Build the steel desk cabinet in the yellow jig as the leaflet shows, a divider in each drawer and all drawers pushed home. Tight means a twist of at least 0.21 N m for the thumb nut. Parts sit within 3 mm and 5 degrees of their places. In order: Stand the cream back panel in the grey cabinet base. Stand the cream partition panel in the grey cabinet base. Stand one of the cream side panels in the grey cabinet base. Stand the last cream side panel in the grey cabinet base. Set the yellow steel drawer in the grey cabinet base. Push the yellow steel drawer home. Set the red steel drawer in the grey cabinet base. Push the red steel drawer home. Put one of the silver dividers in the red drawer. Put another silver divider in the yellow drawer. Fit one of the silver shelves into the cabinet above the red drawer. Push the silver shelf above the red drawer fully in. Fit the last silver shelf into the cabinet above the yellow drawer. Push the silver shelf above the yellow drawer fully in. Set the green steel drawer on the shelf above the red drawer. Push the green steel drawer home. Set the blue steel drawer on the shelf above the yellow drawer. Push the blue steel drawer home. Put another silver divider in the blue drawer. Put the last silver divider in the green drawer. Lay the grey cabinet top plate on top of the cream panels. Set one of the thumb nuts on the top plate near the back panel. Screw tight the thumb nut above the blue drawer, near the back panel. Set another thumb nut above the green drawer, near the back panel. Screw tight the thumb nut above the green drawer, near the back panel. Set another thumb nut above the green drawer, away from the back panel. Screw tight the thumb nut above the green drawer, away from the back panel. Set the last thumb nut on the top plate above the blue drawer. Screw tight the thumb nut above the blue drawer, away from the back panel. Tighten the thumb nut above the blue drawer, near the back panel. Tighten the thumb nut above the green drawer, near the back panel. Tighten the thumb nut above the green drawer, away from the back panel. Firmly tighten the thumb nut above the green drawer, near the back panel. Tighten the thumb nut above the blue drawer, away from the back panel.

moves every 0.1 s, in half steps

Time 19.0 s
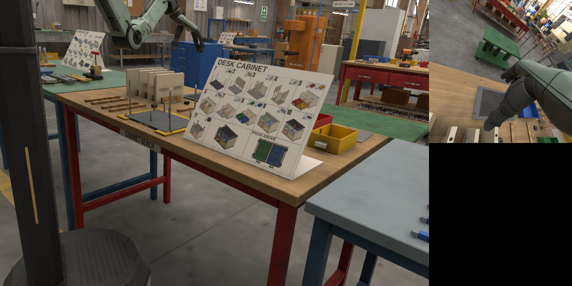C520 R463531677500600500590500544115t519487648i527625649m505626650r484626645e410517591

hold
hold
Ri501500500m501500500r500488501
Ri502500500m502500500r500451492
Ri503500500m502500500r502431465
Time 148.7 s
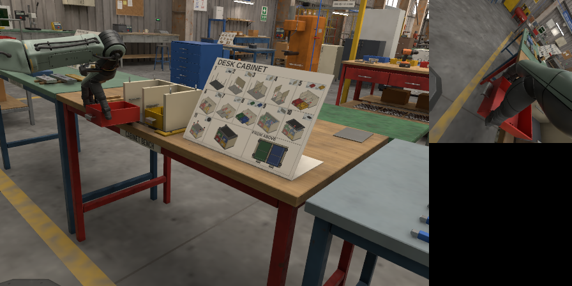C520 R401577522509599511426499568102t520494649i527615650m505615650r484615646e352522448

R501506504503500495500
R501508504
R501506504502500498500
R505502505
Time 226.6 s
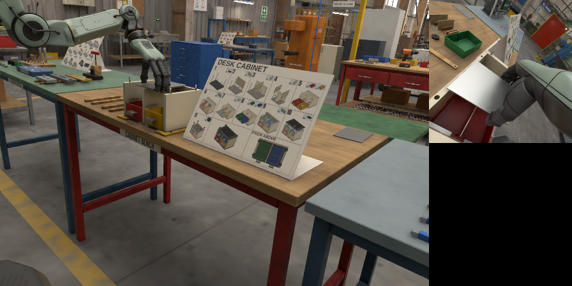C520 R444556549501600500575499434103t520496648i527618650m505618650r484617645e357513507

Rt500532501i499483502m500492500
Rm500492500r500495501
Ri500483502m500491500
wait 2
R500490500r500496501
R500478500
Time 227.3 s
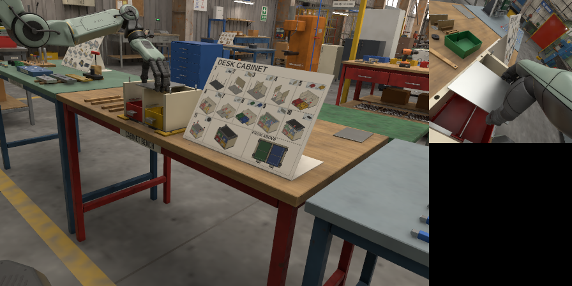C520 R444556549501600500575499434101t520497649i527617650m505617650r484617646e357513507

R498464498
R491456494
R473462479
R454474464502500498500
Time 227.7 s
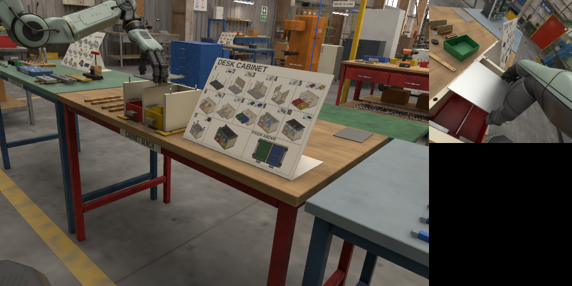C520 R442547547501600500575499434101t520497649i527617650m505617650r484617646e355514506

R445486458501500494500
R441494457501500494500
R441502459501500496500
R443504458499502496500
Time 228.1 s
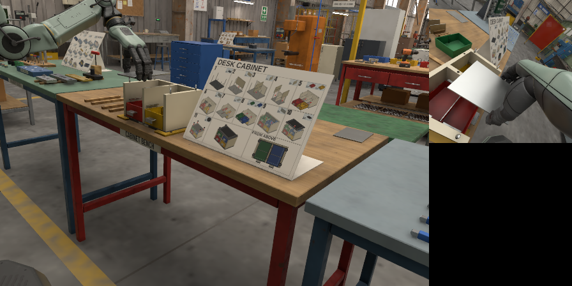C520 R429545538506600502575497434101t520497649i527617650m505617650r484617646e344523497

R443506458499502496500t499530500r501496500
R443510458502500498500
R443512458
R443516458500498500500
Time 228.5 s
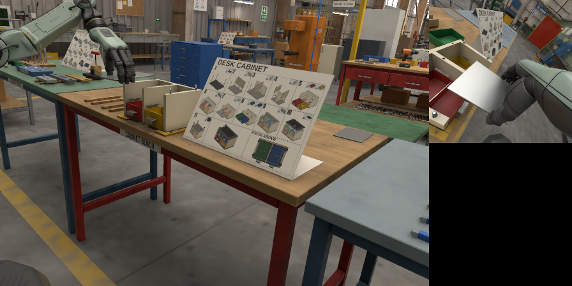C520 R418547530509600503575495434101t519497649i527617650m505617650r484617645e333528487

R444522462
R449528467498496502500
R454540472497494507500
R462550481498496509500
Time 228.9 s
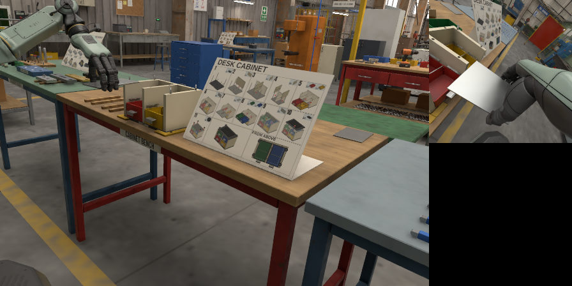C520 R405554521507600502577496437101t519497648i527617650m505617650r484617645e323532476

R479558496496496509500
R496562509496494509500
R509550517
R514532518
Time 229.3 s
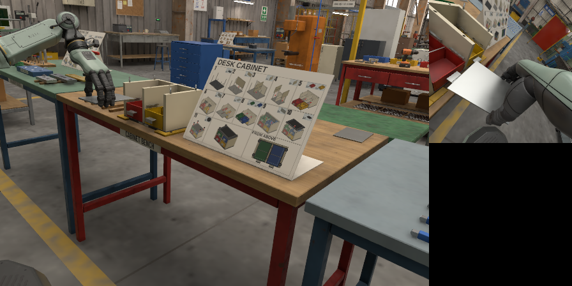C520 R402567522501600500579499439101t519497648i527617650m505617650r484617645e321532474

R511518514
R508512509
hold
hold
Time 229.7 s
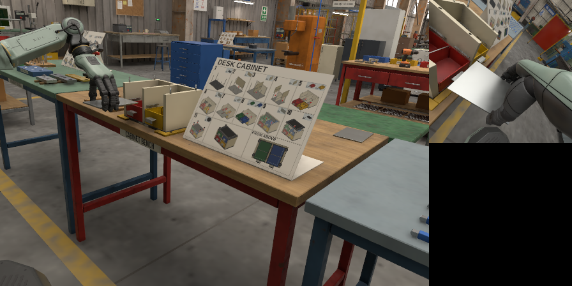C520 R404570524501600500579499439101t519497648i527617650m505617650r484617645e322532476

hold
Rr500495501
hold
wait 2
R502500502
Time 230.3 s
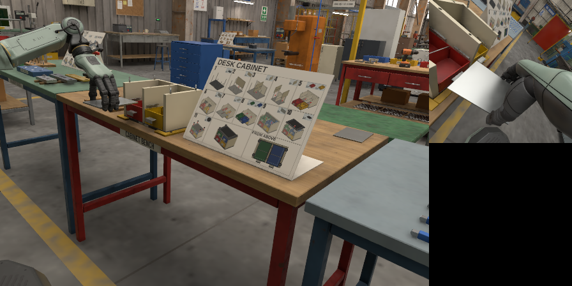C520 R404570524501600500579499439101t519497648i527617650m505617650r484617645e322532476

R505500505502500500500
R505500507
R505500507502500500500
R505500507
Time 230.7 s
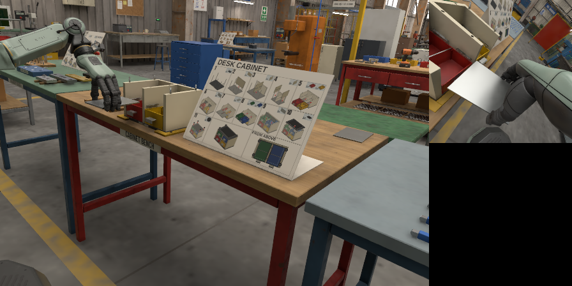C520 R406570526501600501579500439101t519497648i527617650m505617650r484617645e323532477

R505502507502500498500
R505502507
R505500505502500500500
R507498503
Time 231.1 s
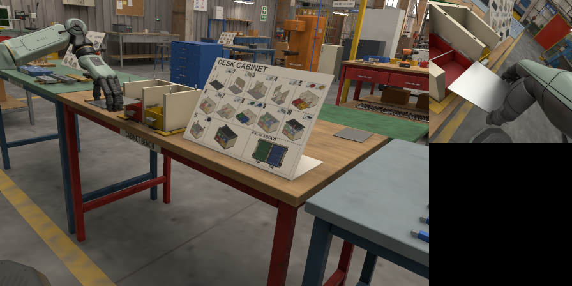C520 R407570527502600502579500439101t519497648i527617650m505617650r484617645e324531478

R508498500
R508498500
R504500501500502500500
R503500504
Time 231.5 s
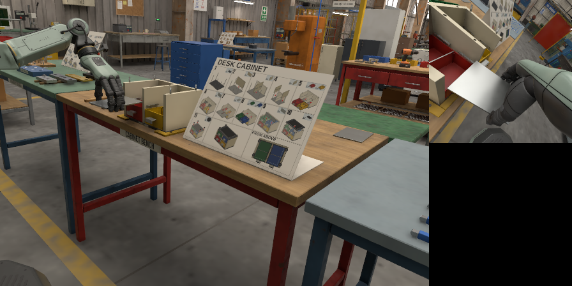C520 R408570528502600502579500438101t519497648i527617650m505617650r484617645e325531478

R503498506
R503498506500502500500
R501500506
R499500506500504500500
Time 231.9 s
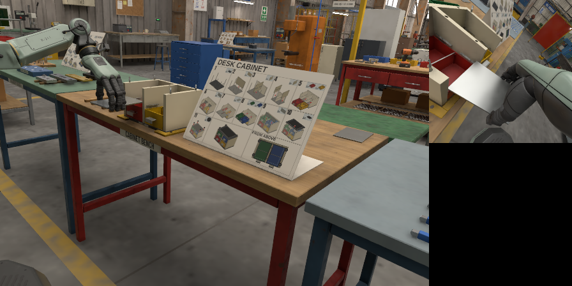C520 R409570529502600502578500437101t519497648i527617650m505617650r484617645e326531480

R499500504
R501498504500502500500
R500498502
hold
hold
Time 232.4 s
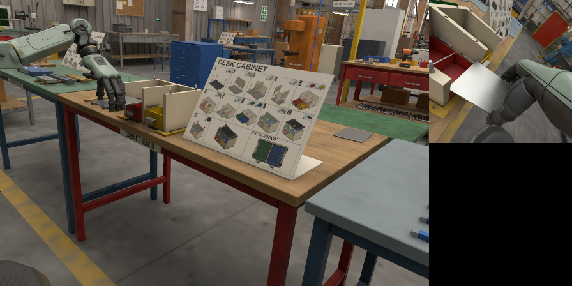C520 R409570530502600502577500436101t519497648i527617650m505617650r484617645e326531481

R509500517502504498500
R519500533502508498500
R526500540500506500500
R532502541
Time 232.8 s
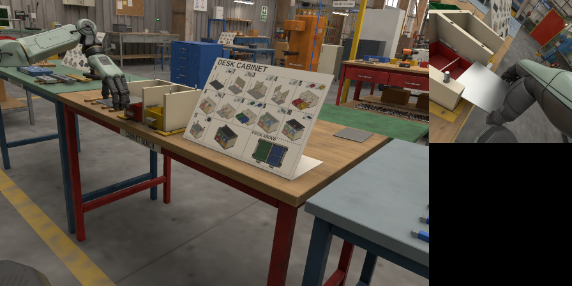C520 R412571535503600502574499433101t519497648i527617650m505617650r484617645e331529486

R536502538
R533500534
R528502529
R521506524
